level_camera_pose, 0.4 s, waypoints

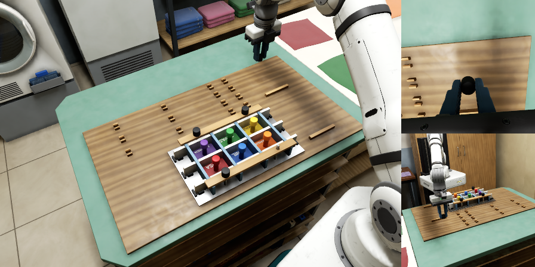R 178 626 869, 0 100 1, 88 -1 47, 20. Base. Camera 719, -4 77 64, 100 5 0
R544656467500600501588499547020 B500500500

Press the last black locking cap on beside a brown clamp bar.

R545648446499600501588501548010
